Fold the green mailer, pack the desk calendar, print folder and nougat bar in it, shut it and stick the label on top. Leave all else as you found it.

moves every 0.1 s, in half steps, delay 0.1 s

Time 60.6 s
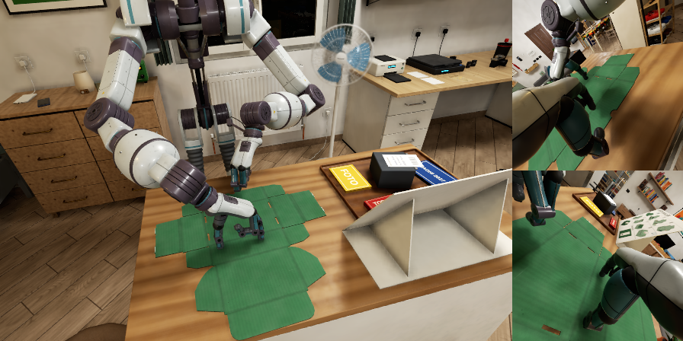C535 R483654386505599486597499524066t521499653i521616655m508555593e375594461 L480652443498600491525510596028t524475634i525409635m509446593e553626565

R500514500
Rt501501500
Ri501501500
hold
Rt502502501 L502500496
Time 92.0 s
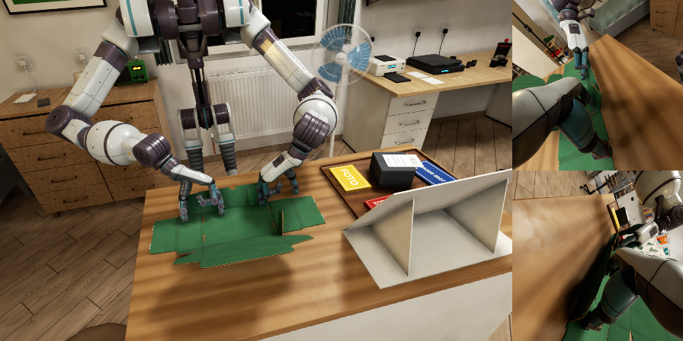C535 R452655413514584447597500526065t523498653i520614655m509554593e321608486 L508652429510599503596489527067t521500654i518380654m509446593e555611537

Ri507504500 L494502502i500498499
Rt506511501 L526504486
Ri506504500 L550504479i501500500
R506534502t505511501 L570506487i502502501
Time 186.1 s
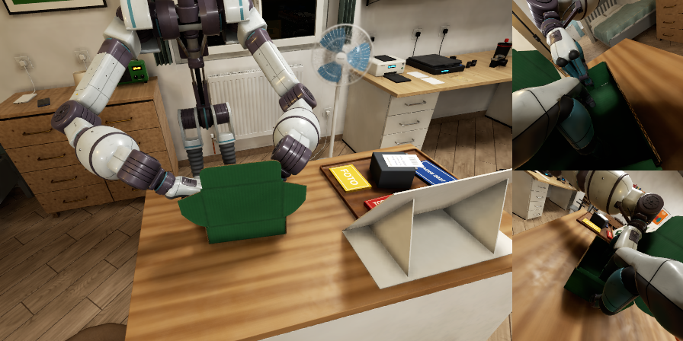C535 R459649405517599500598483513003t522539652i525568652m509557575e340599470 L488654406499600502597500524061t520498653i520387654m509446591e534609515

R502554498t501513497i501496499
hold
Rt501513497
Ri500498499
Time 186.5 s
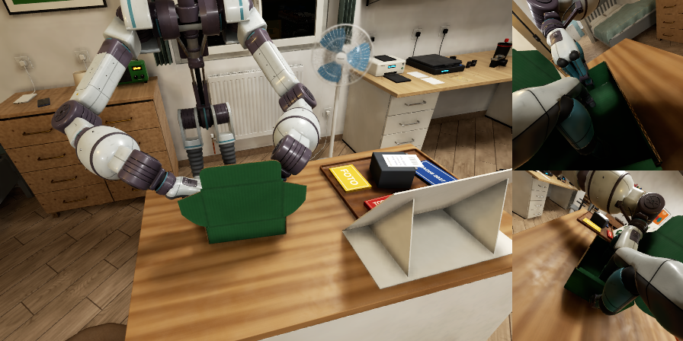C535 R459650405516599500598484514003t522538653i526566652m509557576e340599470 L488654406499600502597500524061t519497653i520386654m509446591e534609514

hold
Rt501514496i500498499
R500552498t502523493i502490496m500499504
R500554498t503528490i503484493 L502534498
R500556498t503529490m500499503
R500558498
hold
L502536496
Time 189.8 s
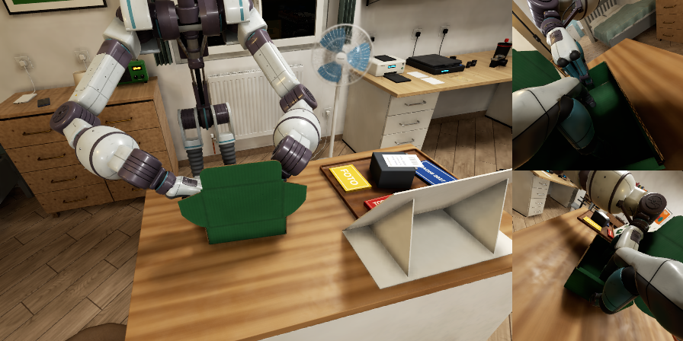C535 R459649404515599499598485514000t522540653i526564651m509557577e340599470 L488654405499600502597500524061t522498653i521387654m509446591e535609514

R502532500 L502540504
R500550502504500496500 L502542504
hold
R498546502 L502546502
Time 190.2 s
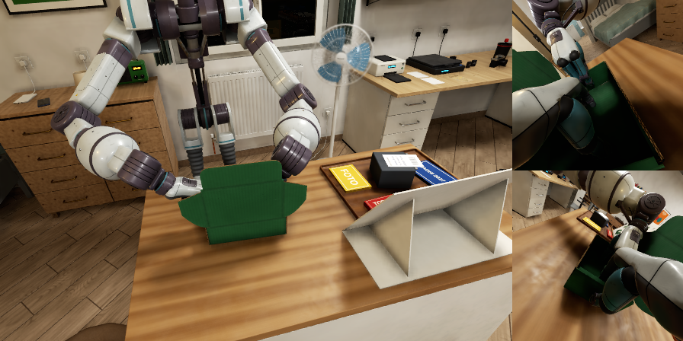C535 R459649404517599499598484514000t522540653i526564651m509558577e340599470 L488654405499600502597500524061t521498653i521387654m509446591e534609515

L502548502
L502548502
L502546502
R500544502 L502544500
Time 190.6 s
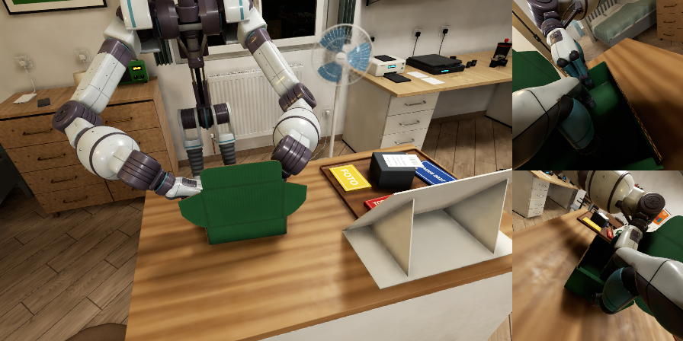C535 R459649404516599499598484514000t522541653i526564651m509558577e341599470 L488654406499600502597500524061t520498653i520387654m509446591e534609514

L502542500
L502538500
L504536500
L502534500
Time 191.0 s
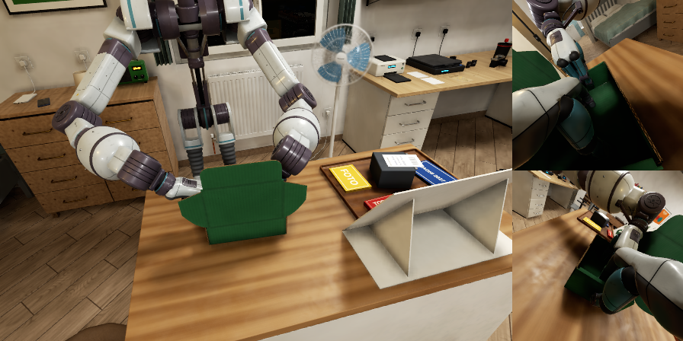C535 R459650404516599499598484514000t521541653i526564652m509558577e341599470 L488654406499600502597500524061t520498653i519387654m509446591e534609514

L502534500
R500544502
R500548502
R500552502
R500556502
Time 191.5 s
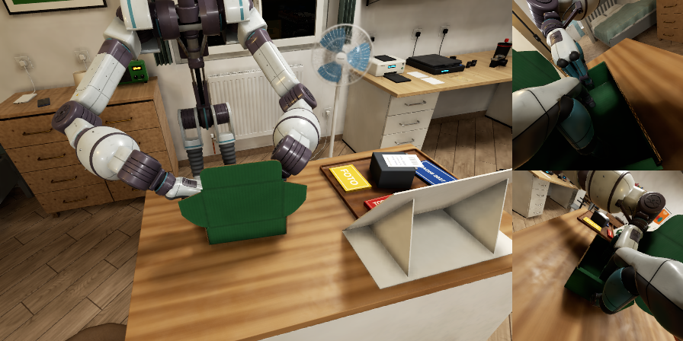C535 R459650404516599499598484514000t522541653i526564652m509558577e340599470 L488654406499600502597500524061t520498653i519387654m509446591e534609515

hold
R498558502 L502536500
R498560502 L502538500
hold
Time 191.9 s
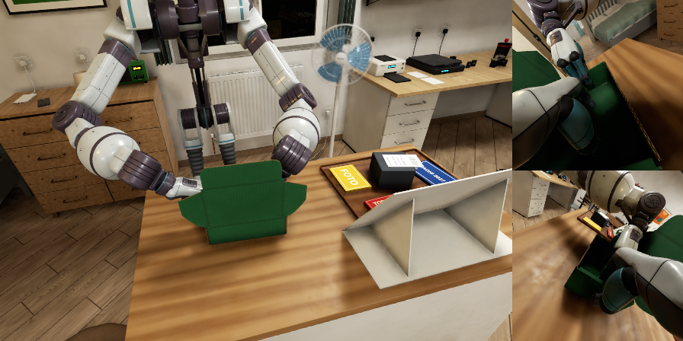C535 R459650404516599499598484514000t522541653i526564652m509558577e341599470 L488654406500600502597500524061t520498653i519387654m509446591e534609515

hold
hold
R500560502
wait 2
R500524494502500498500t501515495i501491496m500499501
R500536498504500496500t501500500i500499500m500500501 L502536498
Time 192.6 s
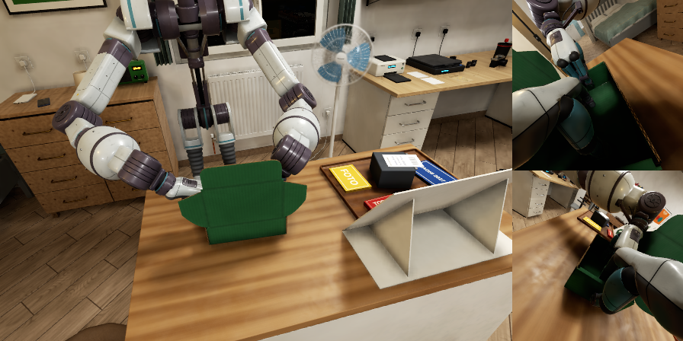C535 R459650404516599499598485514000t522541653i526564652m509558577e341599470 L488654406500600502597500524061t519498653i519387654m509446591e534609515

R502532498t500499500i501500500
R500522498i500501500m500500501 L502534500
R500512496t500501500i500501500
R500504494t500500499i499502500m500499502
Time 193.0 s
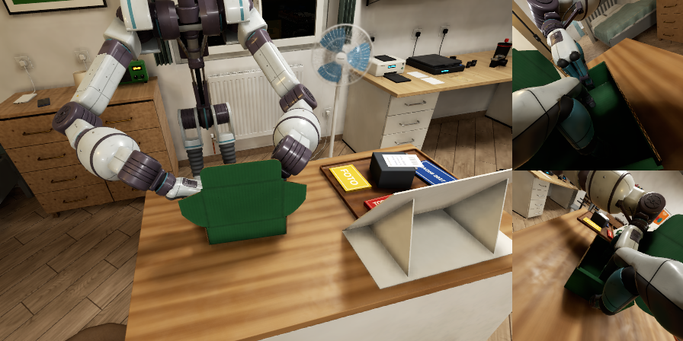C535 R459650404516599499598484514004t521538653i526566652m509558577e340600470 L488654406499600502597500524061t521498653i520387654m509446591e535609515

Rt500497500i499507501m500500503
R502506496t500493500i497516502m500497506 L502536504
Rt500490500i497519502m500497509 L502538504
Rt500493500m500498510 L502540504
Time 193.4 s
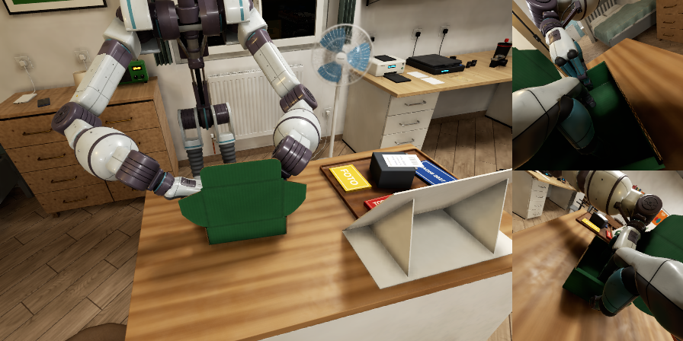C535 R459648403517598500598483514010t521535653i524574653m509557580e340600470 L488654405499600502597500524061t522498653i521387654m509446591e535609515

L502542504
R500516500m500499505
Rm500500504 L502544504
Rm499501505
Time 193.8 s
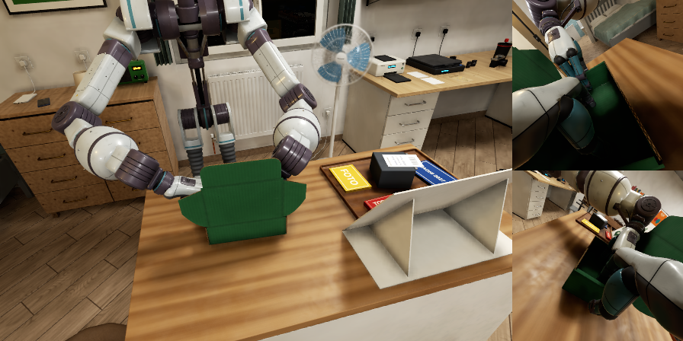C535 R459648404518598500597482514023t521528653i522588654m509554589e340599470 L488654405499600502597500524061t522498653i521387654m509446591e534609515

R502518500i500501500m499501505 L502542504
R502504500m499501506 L502526504
R500488498 L502504504502500498500
R496460494504502498500m500502505 L502468504500500498500
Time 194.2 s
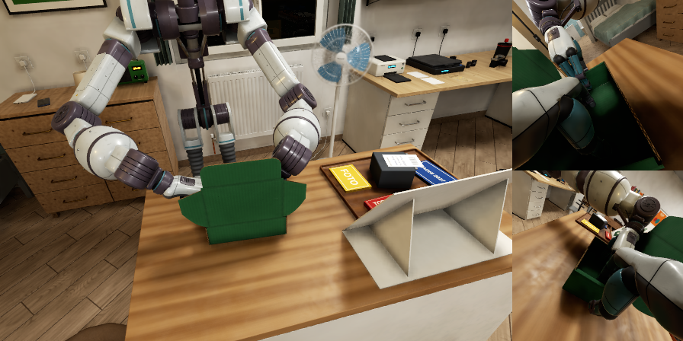C535 R459647404518598500598482514023t521527653i522589654m508554593e339599470 L488654406499600503597500524061t521497653i520386654m509446591e535609515

R488436494506506494500m500501501e482474496 L502428504498500500500
R472430502506508492500m500500498e466472503 L504406506496500500500t500501500i501500500m500500501
R452448509506510494500 L508420512
R430472517506514498500 L530450518502502500500i500499500
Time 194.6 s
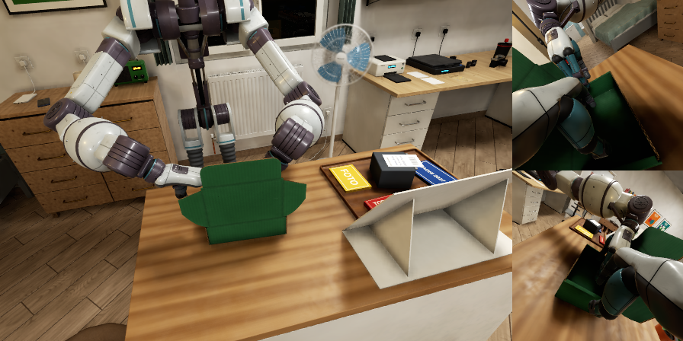C535 R457633402521598501597479510024t521527653i522589654m508555595e335594469 L490640405500600500597500524059t521497653i521387655m509446592e538605515

R416478519504516500500m500500499 L556464517
R406478523504516500500 L582478521502504502500
R400478524504518500500 L594490527502504502500
R396480526502518500500 L604492532502504502500
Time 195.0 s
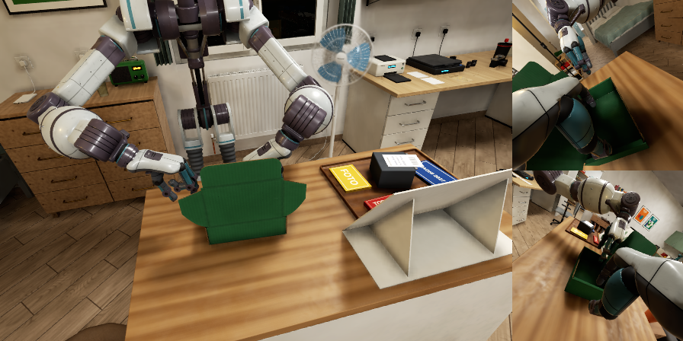C535 R440626406522598501598478499024t521527653i522589654m508555593e318591476 L499629409500600499597500523061t521497653i521386655m509446592e545602517

R396482524502516500500e405466557 L604492532502506502500
R394488522502516500500 L602492530
R392492518504516502500 L594494525502504500500
R392494518504516502500 L574496521502504500500
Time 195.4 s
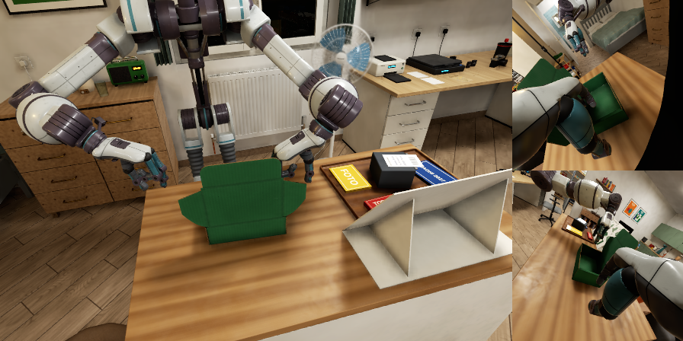C535 R418620410522597498596478486024t521527653i522589654m508555593e297584488 L521626416499600499598501519061t521497653i521386655m509446592e555599524

R394494520504514502500 L550498515
R392496520502514502500 L524504508
R392494518502514502500
R390494518502516502500
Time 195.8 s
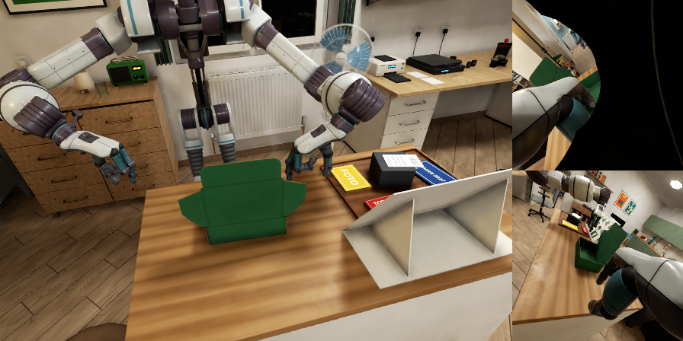C535 R395618414521598496595479475024t521527653i522589654m508555593e281574502 L533624419498600499598502518061t521497653i521386655m509446592e559596527

R392492518502516502500
R392492518502516502500
R394492518502514502500
R394492518502514502500
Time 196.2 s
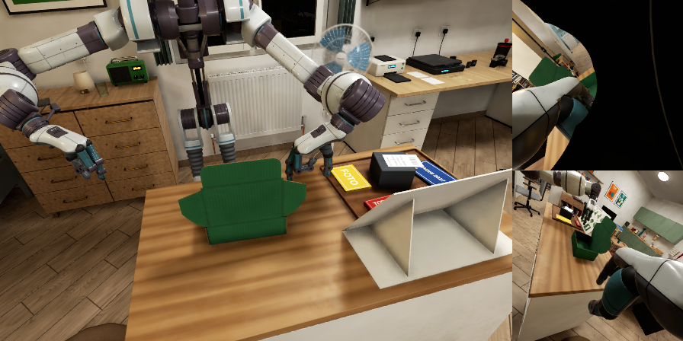C535 R372615417519598494591480464024t521527653i522589654m508555593e268559517 L532624419499600500598501518061t521497653i521386655m509446592e559596527

R394492518502516502500
R396492518502516502500
R402492516502514502500
R422494513502510500500
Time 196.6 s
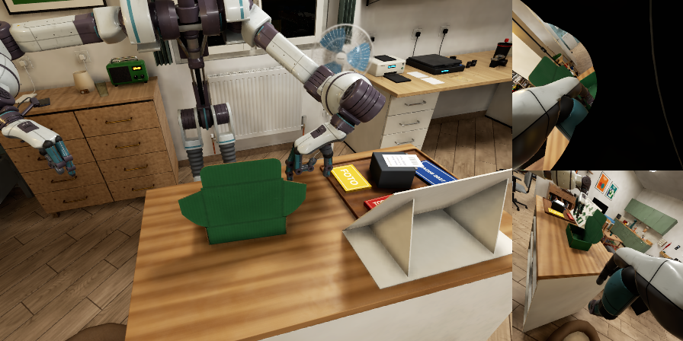C535 R347613421517598493586481453024t521527653i522589654m508555593e261533531 L532624419499600500598501518061t521497653i521386655m509446592e559596527

R446496509502506500500
R472500504502504502500
R490502500
hold
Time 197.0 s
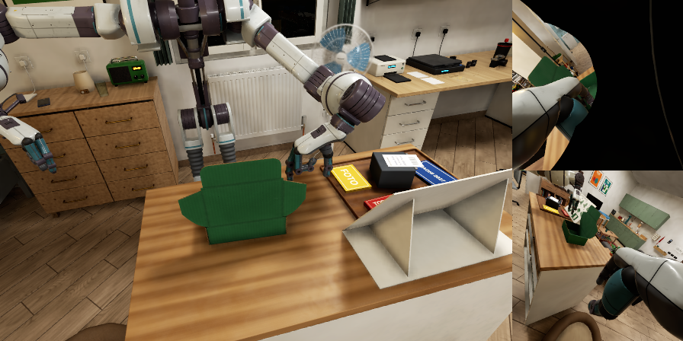C535 R337612423517598493584482449024t521527653i522589654m508555593e260526534 L533624419499600500598501518061t521497653i521386655m509446592e559596527

hold
hold
hold
R500500502
R500498504
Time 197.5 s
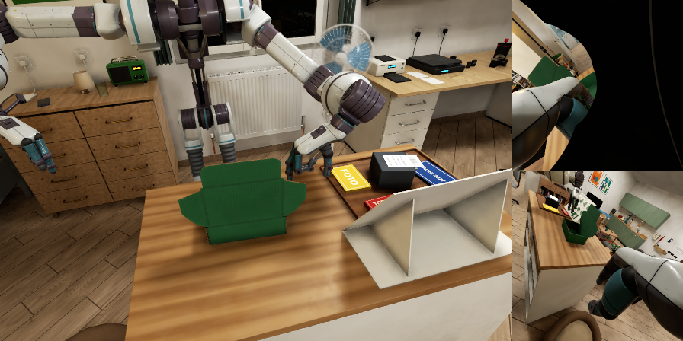C535 R337612423516598493584482449024t521527653i522589654m508555593e260526534 L533624419499600500598501518061t521497653i521386655m509446592e559596527

hold
hold
hold
Lt501501500i500498500m500499501
Lt501511499i501487496m499495513
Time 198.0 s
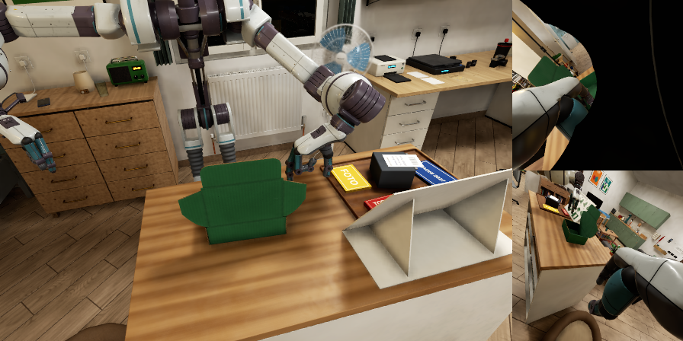C535 R337611423516598493584482449024t521527653i522589654m508555593e260525535 L533624419499600500598501518061t521497653i521386655m509446593e559596527

Lt498527494i504473489m497472537
Lt498537485i507464482m497425544
Lt502531483i507469481m498412525
Lt501520483i505481486m500433501
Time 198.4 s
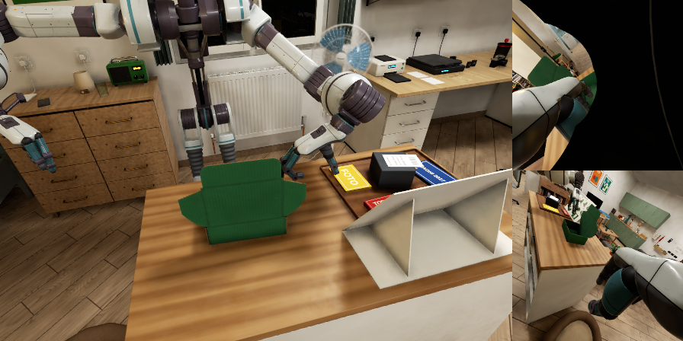C535 R337611423516598493584483449024t521527653i522589654m508555593e260525535 L533624419499600500598501518119t521535641i528348637m505376642e559596527

Lt501509491m501470493
Lt500504495m501484493
Li500499500m500491496
hold
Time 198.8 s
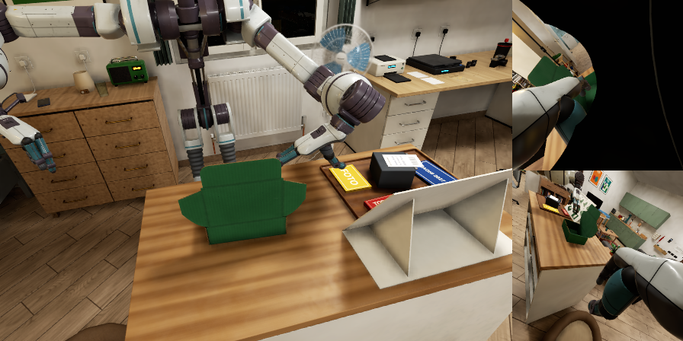C535 R337611423516598493584483449024t521527653i522589654m508555593e260525535 L533624419499600500598501518119t521544631i530340630m506343633e559596527

B500501500
B501506500
B502512499
B503519498
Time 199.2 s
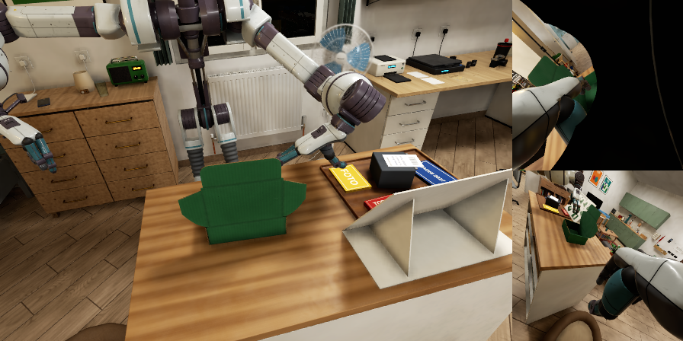C535 R338612423517598493584482449024t521527653i522589654m508555593e262526535 L534624419499600500598501517119t522544630i530340630m506340632e561596527

B504525498
R506498502 B505531498
B505534497
B505535497
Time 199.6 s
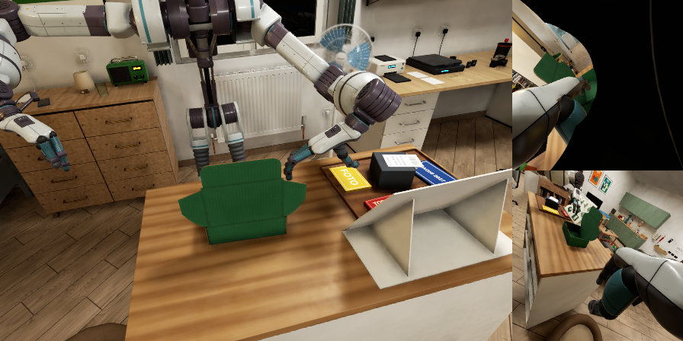C535 R350611425516598493584482448024t521527653i522589654m508555593e274525537 L546625420499600500599501517119t522544630i530340630m506340632e573596527

B505535497
B505533497
B505531497
B504527498
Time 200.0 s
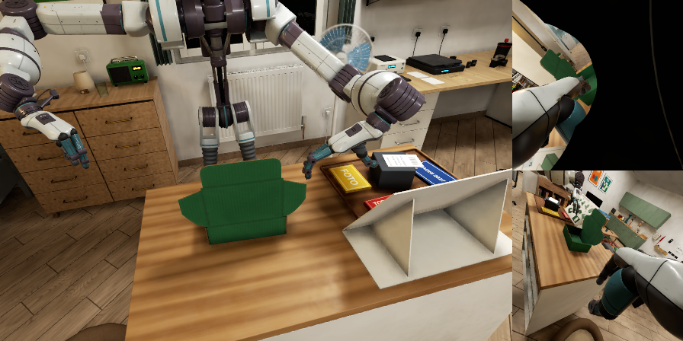C535 R362611427516598493583483448024t521527653i522589654m508555593e285525539 L557625420499600500599501516119t522544630i530340630m506340632e584596527

B504522499
B503515499
B501508499
B503504496
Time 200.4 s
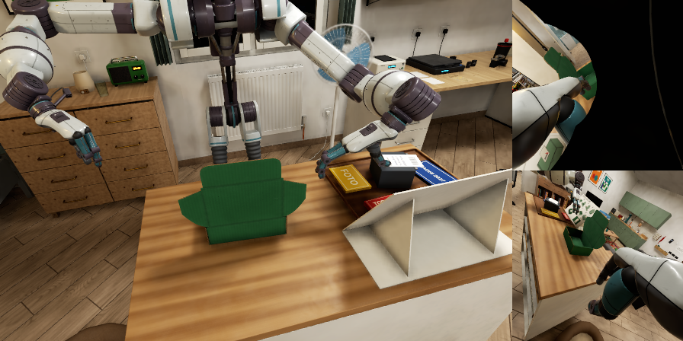C535 R370611428516599493583483447024t521527653i522589654m508555593e295525541 L566625420498600500599502516119t522544630i530340630m506340632e594596527

B513508488
B525516478
B533521472
B531521473
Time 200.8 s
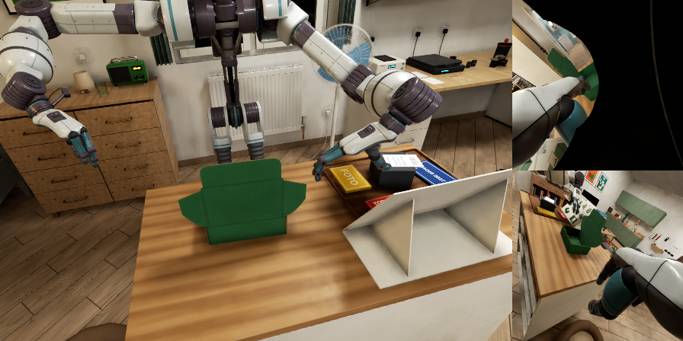C535 R367611428516598491581482444024t521527653i522589654m508555593e298525543 L562623411499600499599501511119t522544630i530340630m506340632e596596519

B522515482
hold
hold
hold
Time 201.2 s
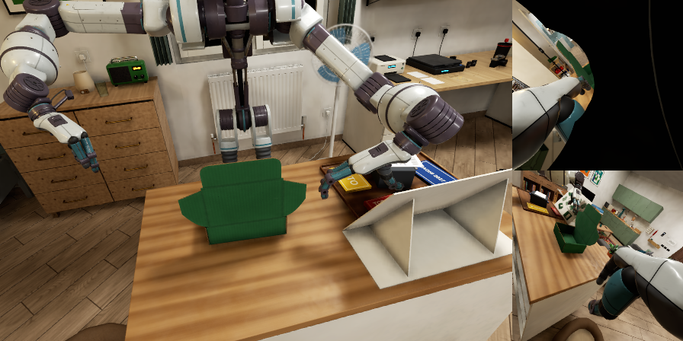C535 R370612423515599492578483440024t521527653i522589654m508555593e304525543 L564626398498600501600502507119t522544630i530340630m506340632e601596503

hold
hold
hold
hold
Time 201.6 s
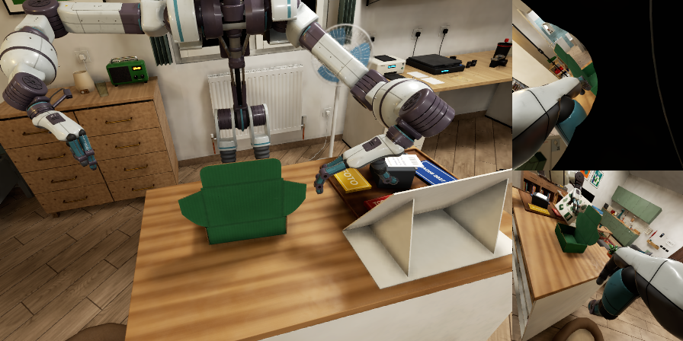C535 R368612425515598491578482440024t521527653i522589654m508555593e303525544 L562625400499600500600501507119t522544630i530340630m506340632e600596504

hold
hold
hold
L502502498
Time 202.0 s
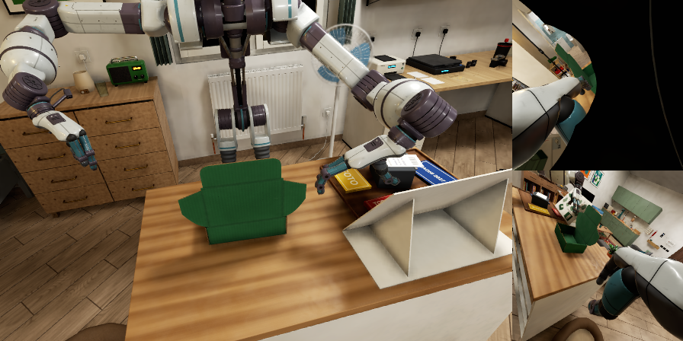C535 R368611425515598491578482440024t521527653i522589654m508555593e304525544 L562624400499600500600501507119t522544630i530340630m506340632e600596504

Le514486502
L502500498e528468504
Le536458505
R498498502 Le534454505
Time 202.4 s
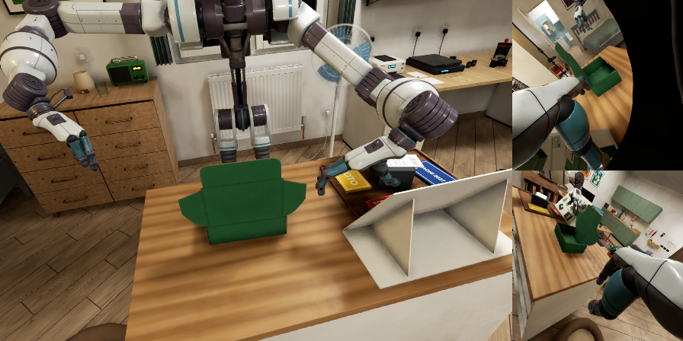C535 R368612424515598491578483440024t521527653i522589654m508555593e304525544 L563625400499600500600501507119t522544630i530340630m506340632e603593504

L498500502e532456505
Le530454502
Le528454502
Le524454502
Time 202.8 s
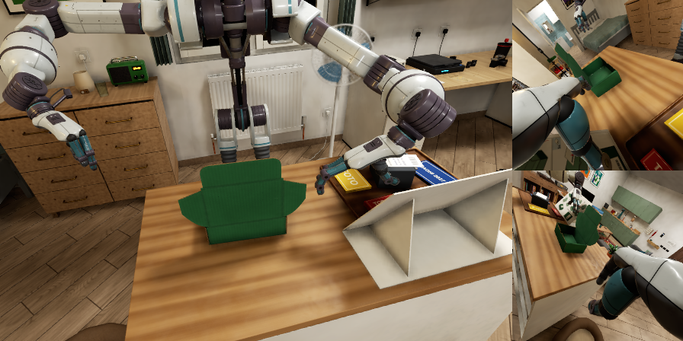C535 R368612425515598491578483440024t521527653i522589654m508555593e303525544 L562625400499600500600501507119t522544630i530340630m506340632e609584505

L502498500
hold
hold
hold
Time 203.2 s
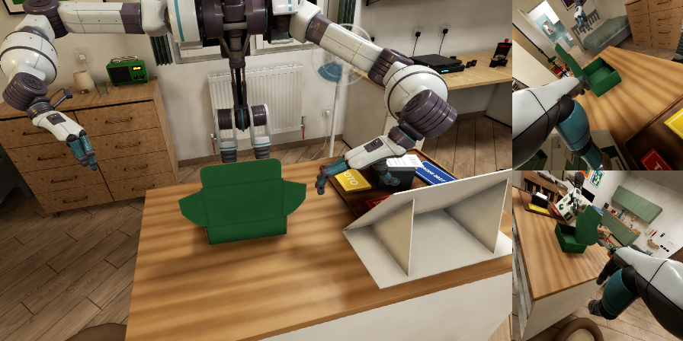C535 R368612425515598491578483440024t521527653i522589654m508555593e304526544 L562625400499600500600501507119t522544630i530340630m506340632e612578505

hold
L502500502i500501501
L512500508500494500500t500496503i500505505m500504504e516494512
L524500514500486500500t500495504i500506506m500505505
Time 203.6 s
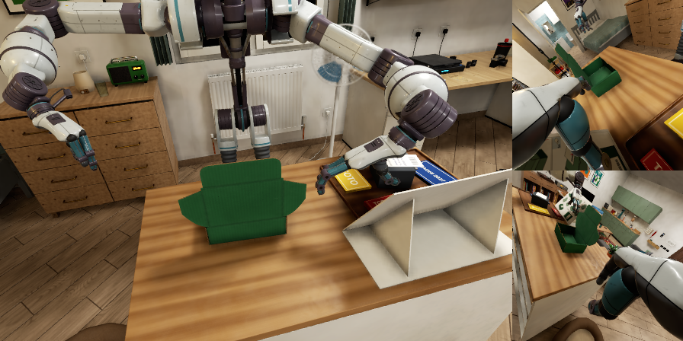C535 R368612425515598491578483440024t521527653i522589654m508555593e304525544 L563624400499600500600501509119t522544631i530341632m506341633e614577506

L542500525500478500500t500495503i500506505m500505505
L553500533500472500500t500496503i500505504m500505504
L561500537500466500500t500496505m500504504
L561504539500464500500
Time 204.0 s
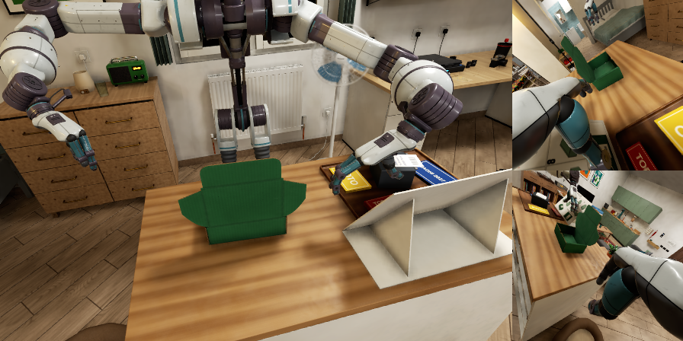C535 R368611425515598491578482440024t521527653i522589654m508555593e304525544 L572624405499600500597501525119t522538635i530348638m506347638e620577514

L561502539500464502500t500497501i500503502m500502501
L561500537500464502500t500501499i500500501m500501500e547480579
L559502537500464500500t500500501i500501500
L557502537500464500500t500497502i500502501m500501501
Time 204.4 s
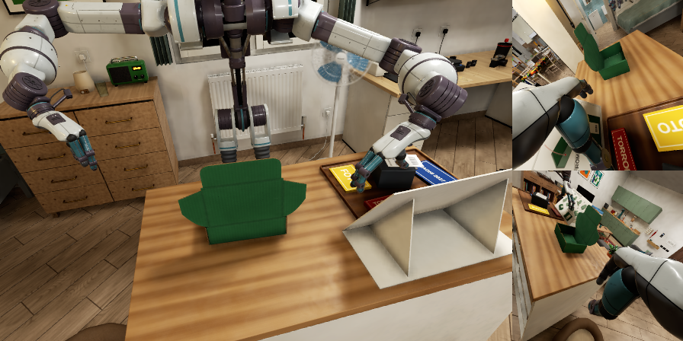C535 R368611425516598491578482440024t521527653i522589654m508555593e304525544 L585625413499600500587501550119t522536638i530350640m506349640e630574530

L557504537500464500500t499500501i500499499m500499500
L557500535500464500500
L557500535500464500500
L555502535500464500500
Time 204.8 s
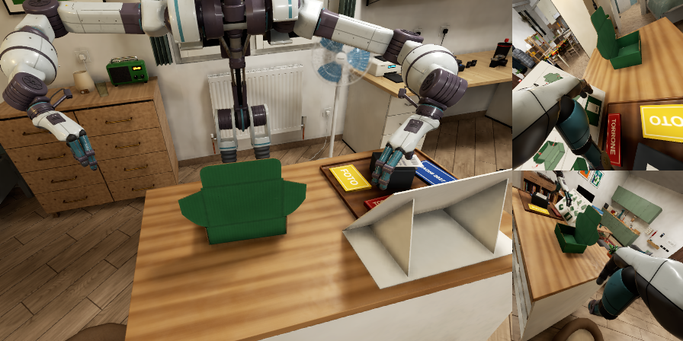C535 R368611425515598491578482440024t521527653i522589654m508555593e304525544 L598625422499600500568501573119t521535639i530349639m506349640e639568549

L555502533500464498500
L555500535500464500500
L557500535500462500500
L557502535500462500500
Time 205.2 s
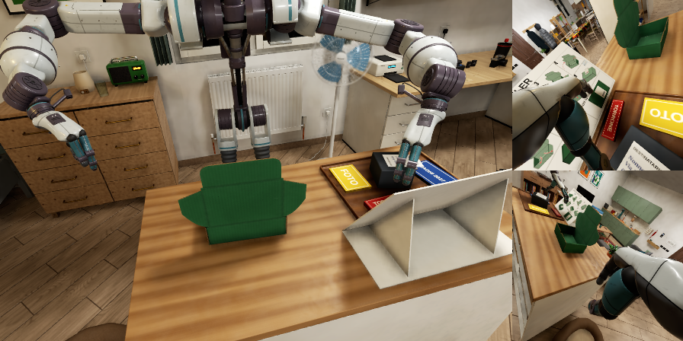C535 R368611425515598491578482440024t521527653i522589654m508555593e304525544 L610625429499600500546500589119t521536639i530349639m506348640e643561562

L555502535500464498500
L557502535500464498500
L557502535500464498500
L557502535500464500500
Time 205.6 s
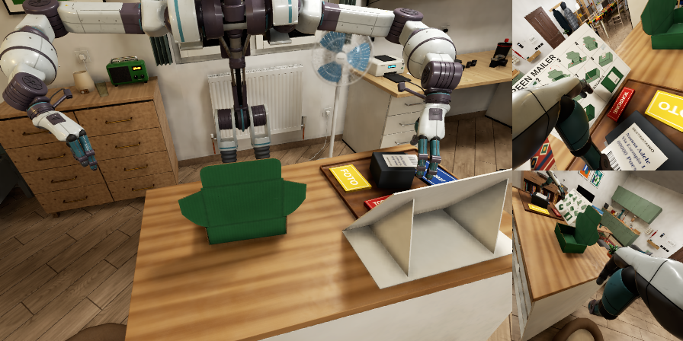C535 R368611425515598491578482440024t521527653i522589654m508555593e304525544 L620626436499600500524500597119t521536639i530349639m506348640e645555570

L557500535500464500500
L561500537500464498500
L561502537500464498500
L561502537500464498500
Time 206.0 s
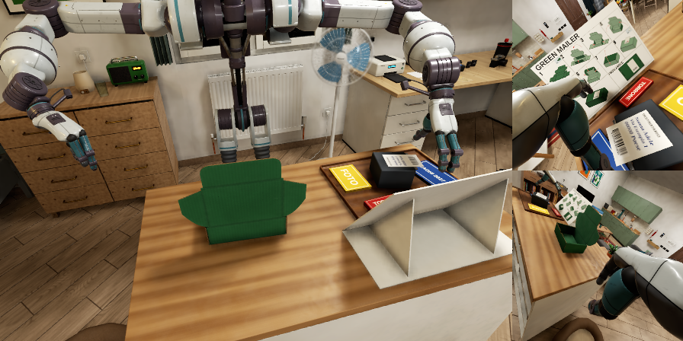C535 R368611425515598491578482440024t521527653i522589654m508555593e304525544 L633626443500600500497500600119t521536639i530349639m506348640e646547579

L561502537500466498500
L559500537500468498500
L546502529500474500500
L532500520500482500500
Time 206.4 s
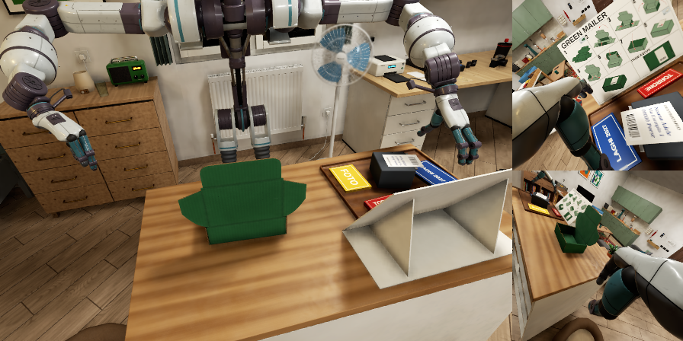C535 R368611425515598491578482440024t521527653i522589654m508555593e304525544 L645626451500600500473500596119t521536639i530349639m506348640e646539586

L516502510
L506500502
hold
hold
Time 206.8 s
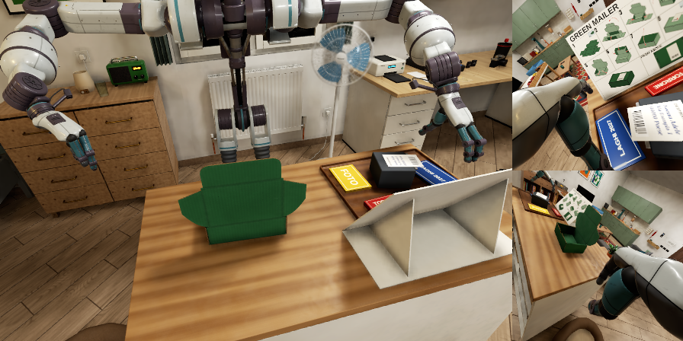C535 R368611425515598491578483440024t521527653i522589654m508555593e304525544 L648626453500600499468500595119t521536639i530349639m506348640e646537587

hold
hold
hold
L500498500
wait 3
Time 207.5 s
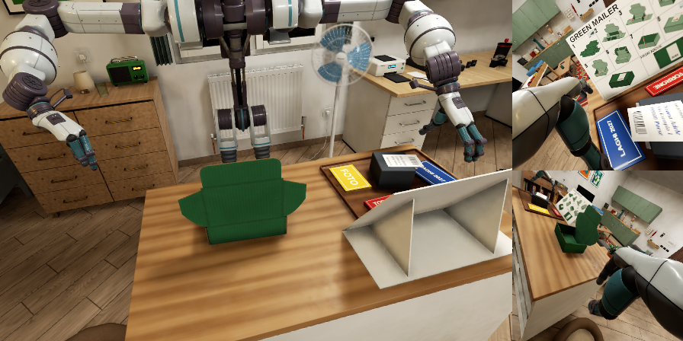C535 R368611425515598491578483440024t521527653i522589654m508555593e304525544 L648626453500600500468500595119t521536639i530349639m506348640e646537587

L500518502
L500538504500498500500
L498566504
L500582504
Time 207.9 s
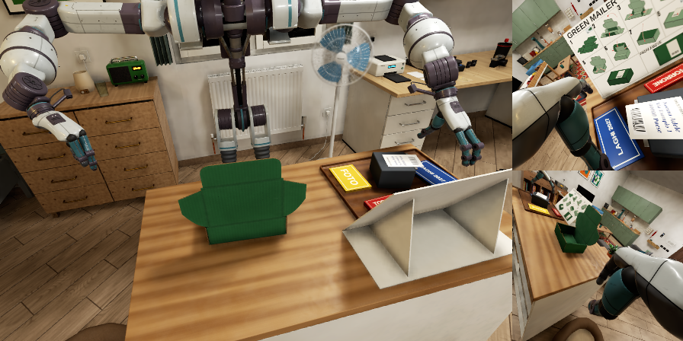C535 R368611425515598491578483440024t521527653i522589654m508555593e304525544 L648633453500600500467500595119t521536639i530349639m506348640e646539586

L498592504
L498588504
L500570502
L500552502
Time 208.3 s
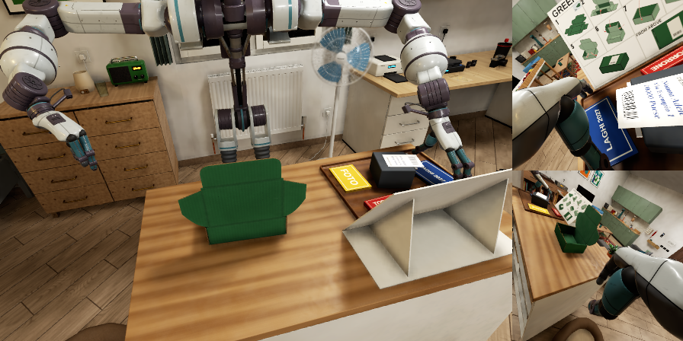C535 R368611425515598491578483440024t521527653i522589654m508555593e304525544 L648649454499600500468500595119t521536639i530349639m506348640e646545583

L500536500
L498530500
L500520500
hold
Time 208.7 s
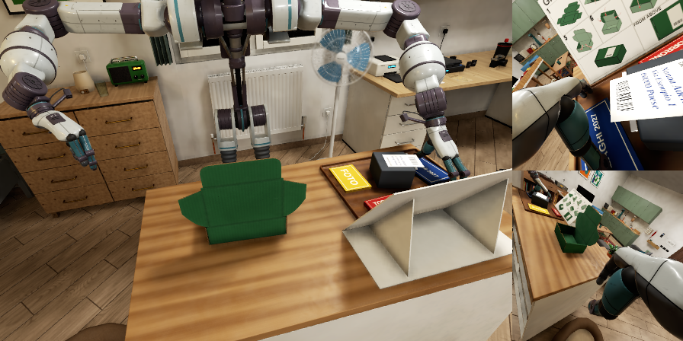C535 R368611425515598491578482440024t521527653i522589654m508555593e303525544 L648655454499600501468498595119t520537639i530349639m506348640e645550581

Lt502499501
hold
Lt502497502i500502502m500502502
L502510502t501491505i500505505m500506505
